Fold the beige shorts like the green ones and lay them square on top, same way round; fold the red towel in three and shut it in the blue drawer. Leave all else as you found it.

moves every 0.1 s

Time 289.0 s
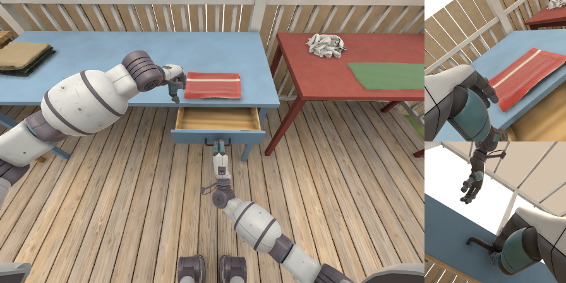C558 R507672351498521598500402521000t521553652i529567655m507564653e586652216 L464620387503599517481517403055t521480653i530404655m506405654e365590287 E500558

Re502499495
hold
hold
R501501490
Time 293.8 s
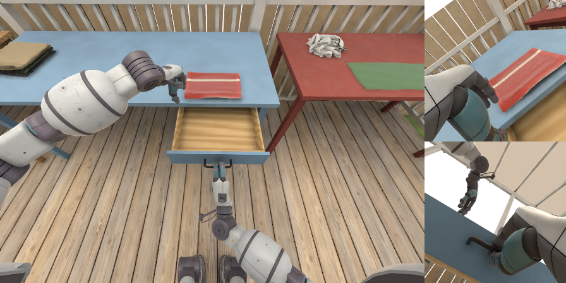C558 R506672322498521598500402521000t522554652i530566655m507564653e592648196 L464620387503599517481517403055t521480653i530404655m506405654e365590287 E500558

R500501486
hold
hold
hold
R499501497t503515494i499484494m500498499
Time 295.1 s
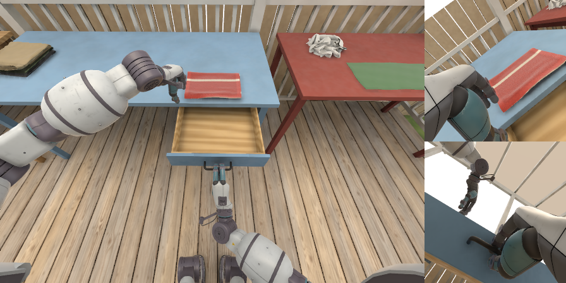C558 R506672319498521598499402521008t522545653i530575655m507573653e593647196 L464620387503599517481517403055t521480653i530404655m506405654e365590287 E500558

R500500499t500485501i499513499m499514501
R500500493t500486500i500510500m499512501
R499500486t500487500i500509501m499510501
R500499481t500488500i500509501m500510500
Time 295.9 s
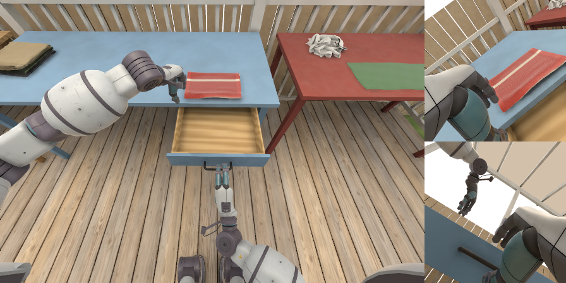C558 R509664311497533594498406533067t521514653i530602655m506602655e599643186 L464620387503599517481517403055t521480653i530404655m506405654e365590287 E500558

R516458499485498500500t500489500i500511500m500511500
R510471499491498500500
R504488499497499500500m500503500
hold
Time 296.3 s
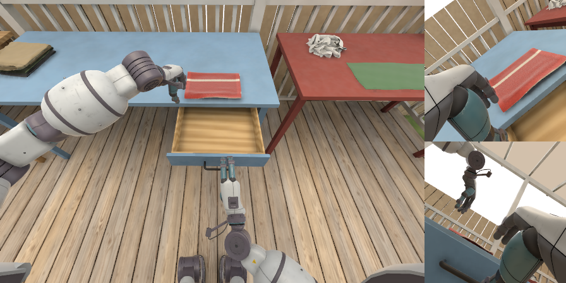C558 R513655311495544590498410544085t521505653i530611655m506611655e603637177 L464620387503599517481517403055t521480653i530404655m506405654e365590287 E500558

hold
hold
hold
R507485509494500499500 Lt500503500i500497500m500496500
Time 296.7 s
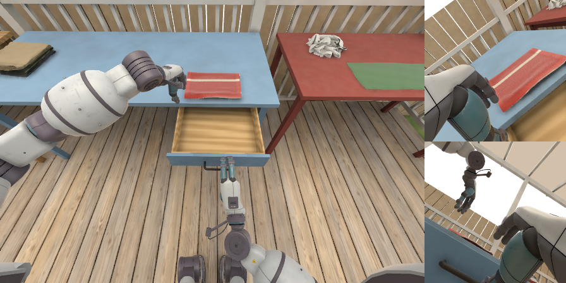C558 R513655311496544590497410544085t521505653i530611655m506611655e603638177 L464620387503599517481517403055t521480653i530404655m506405654e365590287 E500558

R513470517487500499500 Lt500507500i500493500m500493500
R514463523485499499500e483501484 Lt500510500i500490500m500490500
R512467524487498499500e490506502 Lt500511500i500489500m500489500
R511470528488499500500e511508533 Lt500509500i500491500m500491500
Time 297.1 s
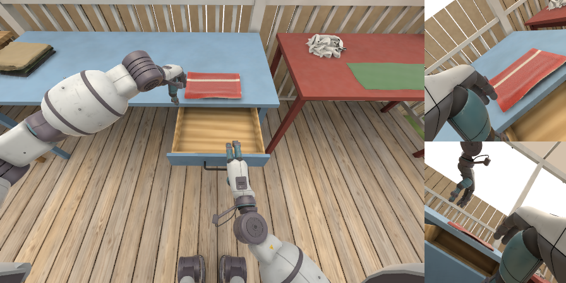C558 R519642320495561579495421561085t521505653i530611655m506611655e600638174 L464620388503599517481517403077t521491653i530393655m505393654e365590287 E500558

R511473532487499500500e525508557
R510476536486499499500e525506567
R509480537486499499500e520505569
R507483537487499499500
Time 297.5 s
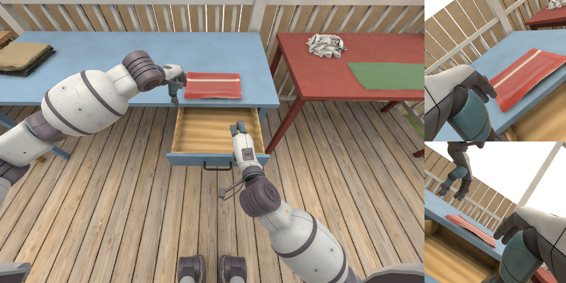C558 R523633334495575566494433574085t521505653i530611655m506611655e609641199 L464620387503599517481517403085t521495653i530389655m505389654e364590287 E500558

R507486539488499499500
R507486542488499499500
R507486544489499500500e504495567
R506488546489499500500e502492566 L500500501
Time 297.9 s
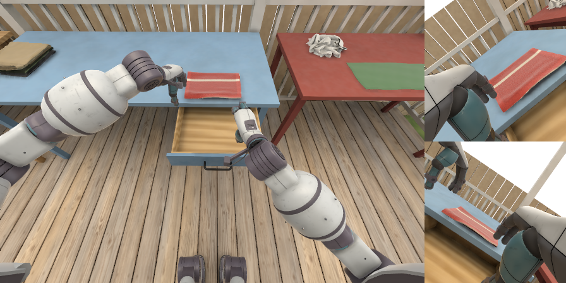C558 R526628351496584553492446584085t521505653i530611655m506611655e612640226 L464620387503599517481517403085t521495653i530389655m505389654e365590287 E500558

R506489548489500499500e498490564 L501500505
R506489550489500499500e494488562 L501500511499499500500
R506490550489500499500e492486558 L503501517498499500500
R505492551489499500500e491485556 L503501523498499500500
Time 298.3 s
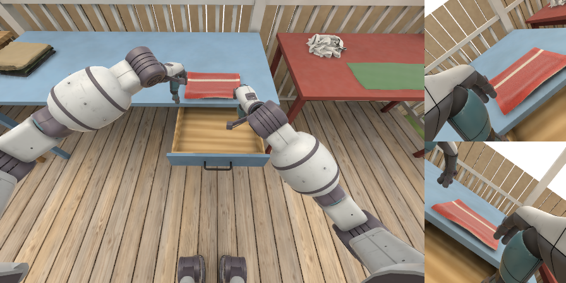C558 R529625371497592539491461592085t521505653i530611655m506611655e610636252 L465620393503599515482515403085t521495653i530389655m505389654e367591290 E500558

R504493551489499500500e488484554 L504500529498500500500
R503495551490500499500e486483551 L505503533497499501500
R502495550490500499500 L505502537497499501500
R501497549490500499500 L506503538497499501500
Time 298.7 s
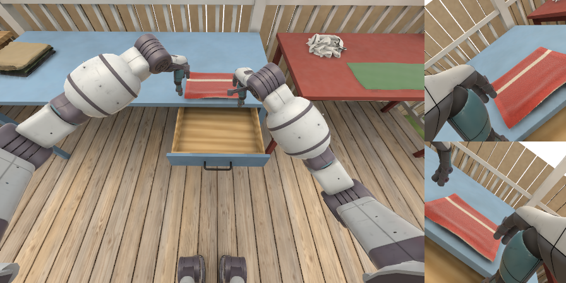C558 R530623391498597524490476597085t521505653i530611655m506611655e604629274 L467621406502599510483510402085t521495653i530389655m505389654e375590298 E500558

R502499548491500500500 L506503539497499500500
R500500547492500500500 L506504538497499500500
R501503547493501500500 L505504538497499501500e526492524
R500504547493501499500 L505505538496499501500e528490524
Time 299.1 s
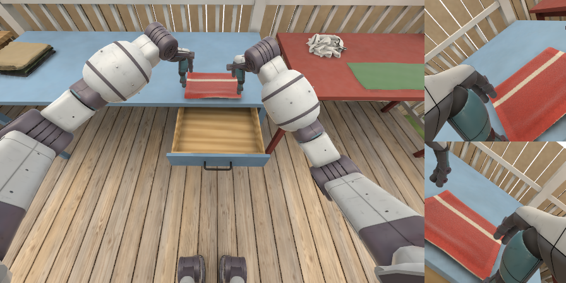C558 R531624410499599512491488599085t521505653i530611655m506611655e596621291 L469623422501600504484505401085t521495653i530389655m505389654e386588308 E500558

R500507547494501499500 L504506538496498501500e530491524
R500508547494501499500 L505509538496498501500e532492522
R500511546494501500500 L505511537496499501500
R500509547494501500500 L505510537496499501500
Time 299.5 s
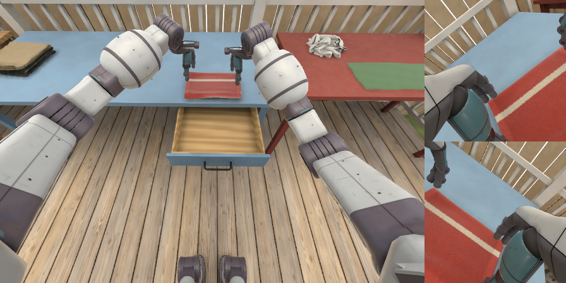C558 R531627429500600501492499600085t521505653i530611655m506611655e586611305 L471627437500600497486497401085t521495653i530389655m505389654e400584318 E500558

R501512546494501499500 L504512536496499501500
R500513544494501499500 L504513533496499501500
R500513538495501499500 L504511529497499501500
R500511531497501499500 L503509524498499501500
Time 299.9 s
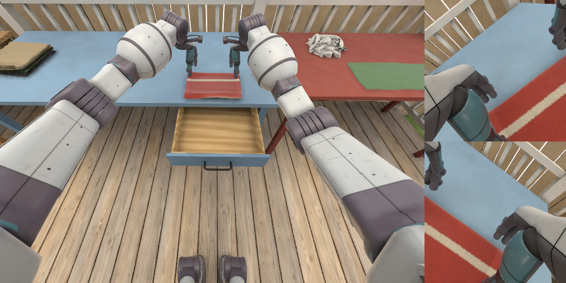C558 R532631446500600491493509599085t521505653i530611655m506611655e574597318 L473632449499600490487490401085t521495653i530389655m505389654e417579326 E500558

R500509523498500499500 L502507518499499500500
R500507516 L501505511500499500500
R500504508 L501502506
R500502502501501500500
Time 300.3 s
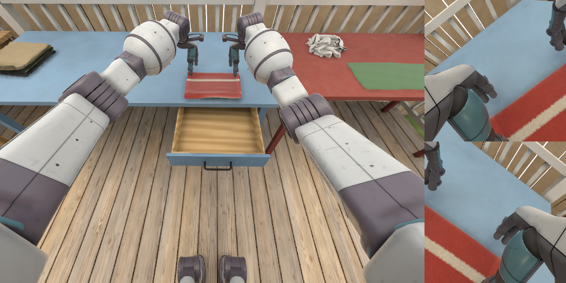C558 R532633452501599490493511599085t521505653i530611655m506611655e567590323 L474633454499599489488489401085t521495653i530389655m505389654e425576329 E500558

R500500500
hold
hold
R500501500 L500501500
R500503500499500500500 L500503500499500500500
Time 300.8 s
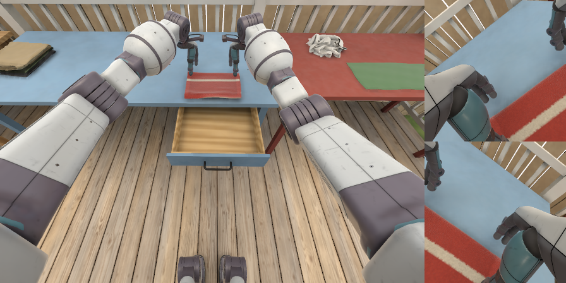C558 R532633452501599490494510599085t521505653i530611655m506611655e568591323 L474633454499599490488490401085t521495653i530389655m505389654e424577329 E500558

R500506500498500500500 L500506499498500501500
R499510500497500499500 L501510499497499501500
R499513500496501499500 L501513498496499501500
R499514499496501500500 L500514497496499500500
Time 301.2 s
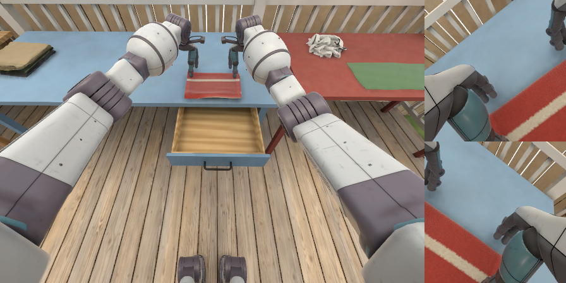C558 R532637452501599486494514599085t521505653i530611655m506611655e565589324 L474637453498599486489486402085t521495653i530389655m505389654e428577330 E500558

R500514497496501500500 L500513495496499500500
R500512493 L501511491
R500508489 L501508488
R500504485 L499504485e481507495
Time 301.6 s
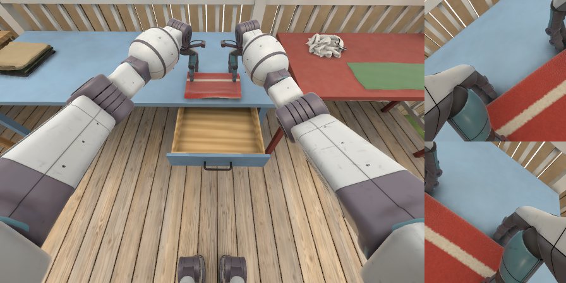C558 R532642449501598482495518598085t521505653i530611655m506611655e565591323 L474642450498598482490482402085t521495653i530389655m505389654e427579328 E500558

R500500484 L499501484499500500500e481506494
R500499484 L499499484e482507493
R500501483499500500500e513512491 L500501483e483509492
R500501483 L500500483
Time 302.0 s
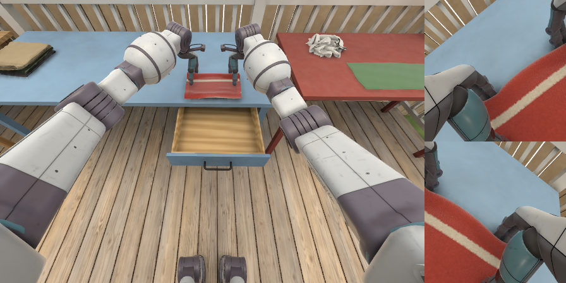C558 R531642443501599483495517598085t521505653i530611655m506611655e570598319 L474642444498598482490482402085t521495653i530389655m505389654e419582326 E500558

R501499484 L499500483
R500501483 L500501483i500501499
R500500484 L499500484
R501500484 L500500484
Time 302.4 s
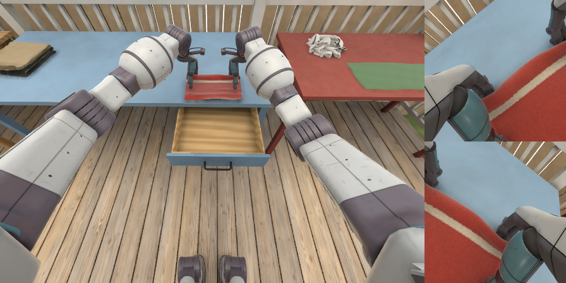C558 R531642435501598482495518598085t521505653i530611655m506611655e575603315 L474642436498598482490482402085t521495653i530390654m505389654e413585322 E500558

R500500485 L500501484
R500500485 L500500485
R500500486 L500500486i500500501
R500500490 L500500489
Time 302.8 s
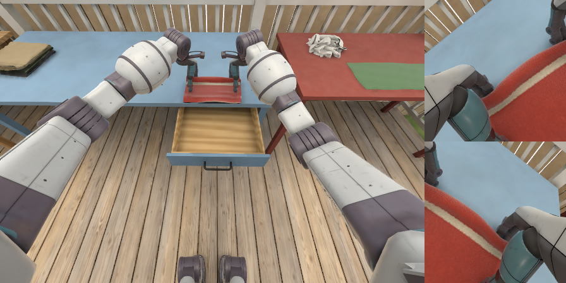C558 R531642429501598483495518598085t521505653i530611655m506611655e578607311 L473642430498598482490482402085t521495653i530389654m505389654e407588319 E500558

R500501493 L500500493
R500500497 L500500497
R500500499
hold
hold
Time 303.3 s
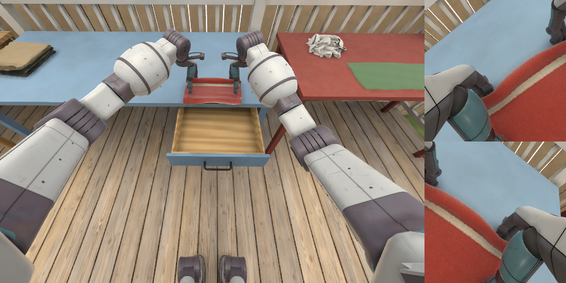C558 R531642427501598482495518598085t521505653i530611655m506611655e579608310 L473642428498598482490482402085t521495653i530389655m505389654e406589318 E500558

R500500497 L500500497
R500500494 L500500494
R500500492 L500500492
R500500493 L499500492i500501499
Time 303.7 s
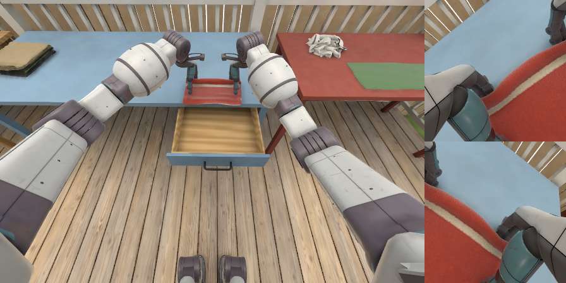C558 R531642425501598482495518598085t521505653i530611655m506611655e580609308 L473642426498598482490482402085t521495653i530389655m505389654e405589317 E500558

R500500493 L499501493
R500500493 L500501493
Le496498499
hold
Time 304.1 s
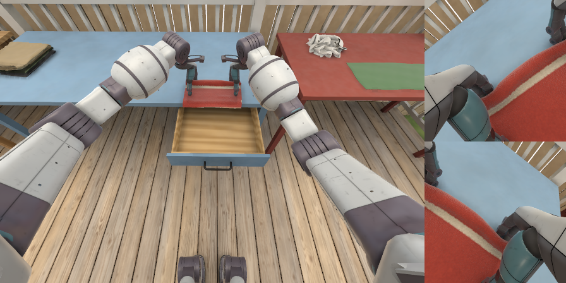C558 R531642423501598482495518598085t521505653i530611655m506611655e581611307 L473642423498598482490482402085t521495653i530390654m505389654e403590316 E500558

Li500499501
R500501500
hold
hold
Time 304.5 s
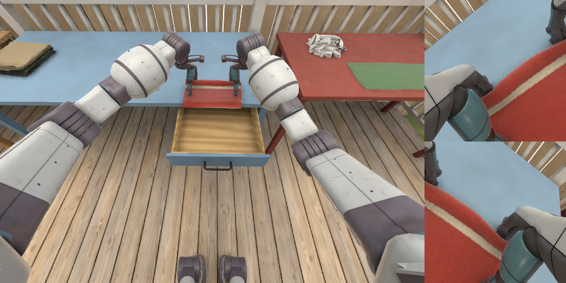C558 R531642423501598482495518598085t521505653i530611655m506611655e581611307 L473642424498598482490481402085t521495653i530389655m505389654e402589316 E500558

R500500496 L500500496
R500500493 L500500493
R500500491 L500500491
R500500491 L499500491i500501500
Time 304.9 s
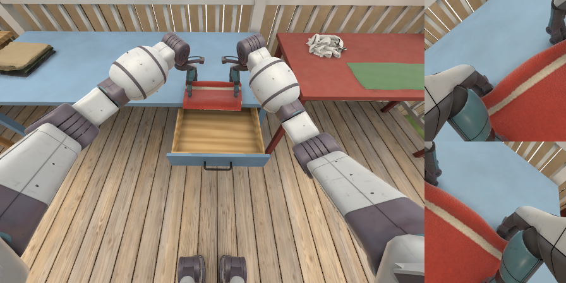C558 R531642420501598482495518598085t521505653i530611655m506611655e582612306 L473642421498598482490482402085t521495653i530389655m505389654e401590315 E500558

R500500491 L500500490
R500500492 L500500491
R500500495
hold
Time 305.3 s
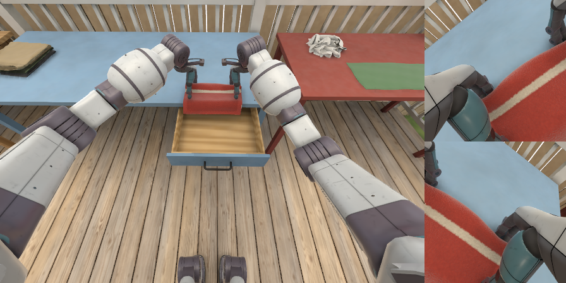C558 R531642417501598482495518598085t521505653i530611655m506611655e583614304 L473642418498598482490482402085t521495653i530389655m505389654e399591314 E500558

R500500500
R500500500 L500500500
hold
hold
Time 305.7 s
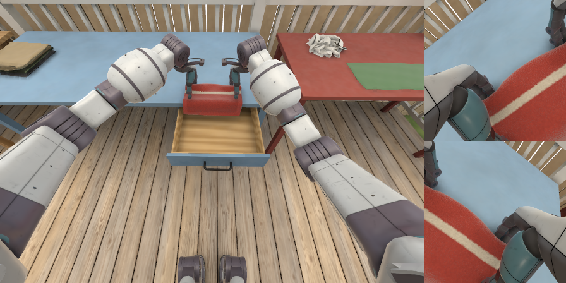C558 R531642417501598482495518598085t521505653i530611655m506611655e583614304 L473642418498598482490481402085t521495653i530389655m505389654e399591314 E500558

R500499504t500502500i500499500m500499500 L500500505m500501500
R500498509t500505500i500496500m500496500 L500499510t500496500i500503500m500504500
R500496514t500506500i500497500m500499500 L500496514t500495500i500504500m500505500
R500494515t500517500i500490500m500495499 L500493514501500500500i500504500
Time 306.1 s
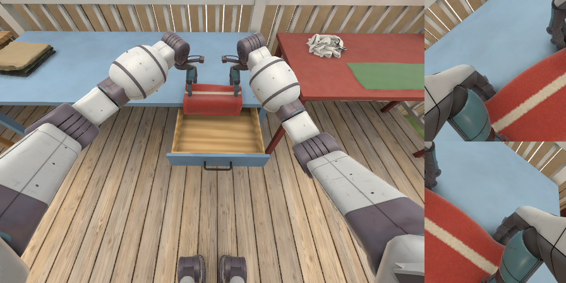C558 R531641421501598482495518598078t522510653i530608655m506608655e582612306 L473641422498598481490481402078t521491653i530392655m506393654e401590315 E500558

R500485511503500500500t500501500i500498500m500498500 L500485511503500500500t500496500i500502500m500501500
R500478506505500500500t500509500i500493500m500495500 L500478506505500500500t501487500i500508500m500505500
R501473502508500500500t500493500i500502500m500499500e510497499 L500473502507500499500t500499500i500501500m500501500
R500474500509500501500i500502500e512501496 L500474499509500499500t500502500
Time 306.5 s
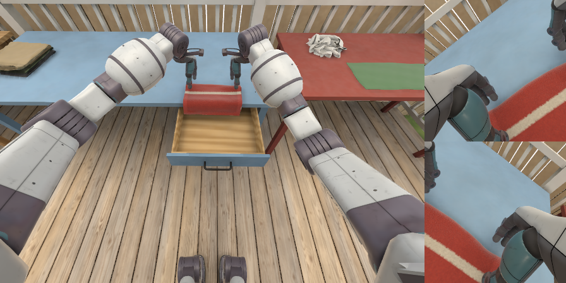C558 R531632424501599490495510599068t522515653i530603655m506605654e583610308 L473632425499599489490489401068t522485653i530397655m506396654e400588316 E500558

R500480495511500501500m500501500 L500481495511501499500m500498500e481500491
R500487491511500501500 L500488491512501499500
R500491487512499500500 L500491487512501498500
R499492484512499501500 L501492483511501498500
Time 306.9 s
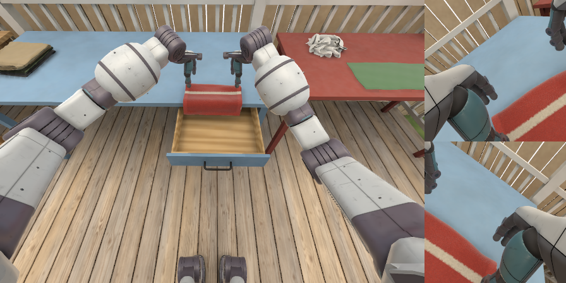C558 R531626420500600506494494600074t521510653i530606655m506605654e588614301 L474626421501600506489506401074t521489653i530395655m506395654e392589311 E500558

R499494481512499501500 L501493481511501498500
R499494479512500501500 L501495479512501499500
R500497478511500500500 L501498478512501499500
R500498478511499501500 L501499477511501498500
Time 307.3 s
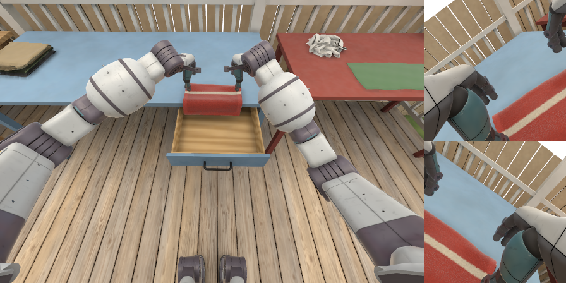C558 R530624413499597523494477597074t521510653i530606655m506605654e594621291 L474624414503597523487523403074t521489653i530395655m506395654e384594302 E500558

R500500479512499501500 L500500478511501498500e482510477
R500502479512500501500 L500501479512500499500e483511477
R500503479512500501500 L500503479512500499500
R501506479512500500500 L500506478511500498500
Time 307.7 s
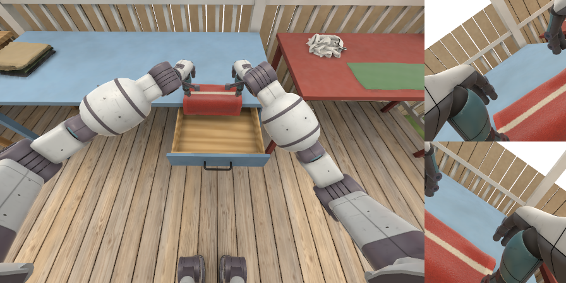C558 R530624405497592539493461592074t521510653i530606655m506605654e599629278 L474624405505592539488539409074t521489653i530395655m506395654e377599293 E500558

R500507479512500500500e510516466 L499507478511500498500
R500509477511501501500e508516464 L499509477512499498500
R500511476511501501500 L499511476512499499500
R500512475512501501500 L500512475512500499500
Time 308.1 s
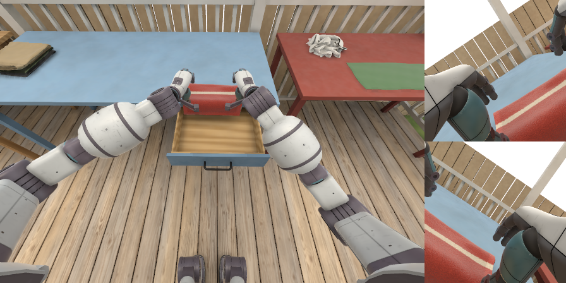C558 R529627396497584554494446584075t521510653i530606655m506605654e603635263 L474627396507584554489554417074t521489653i530395655m506395654e373607281 E500558

R500514475512500500500 L500514475512500499500e495520468
R500516475512500500500 L499515475512499498500e496520467
R501516476511501501500 L500515476511499498500
R500516478510501501500 L500516478510499499500
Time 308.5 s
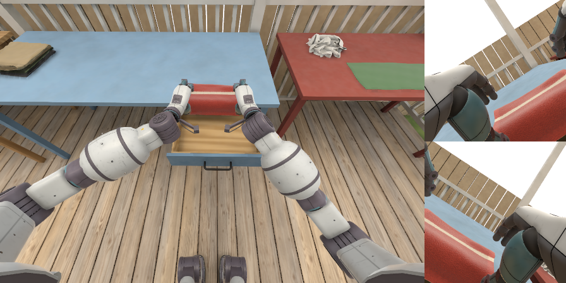C558 R529632386496574567495433574075t521510653i530606655m506605654e601643245 L474632387509574566491567426074t521489653i530395655m506395654e371615268 E500558

R500513481508500500500 L500514481508499499500
R500512485507500500500 L499512485507499500500
R500510489505501500500 L499510489505500500500
R500509492504501500500e492506482 L500508492504500500500
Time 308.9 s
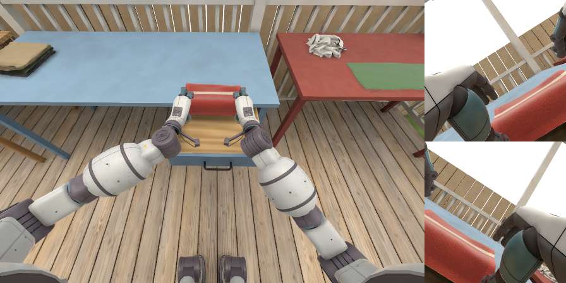C558 R529636380496568573496427568075t521510653i530606655m506605654e597647232 L474636381509568573492573433074t521489653i530395655m506395654e371621259 E500558

R500504496e497502491 L499504496
hold
hold
R501501500 L500501500
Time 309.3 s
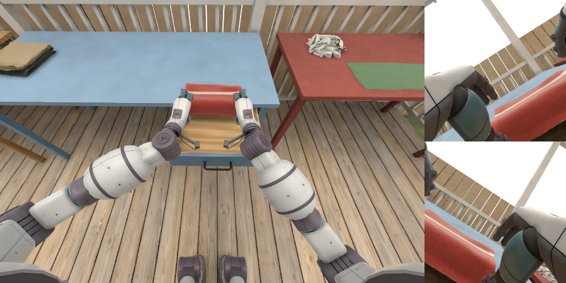C558 R529637379496567574496426567075t521510653i530606655m506605654e596648229 L474637380509567574492574433074t521489653i530395655m506395654e371622257 E500558

hold
R500500500
Re507497504
Re521490512
R500499501e531484519
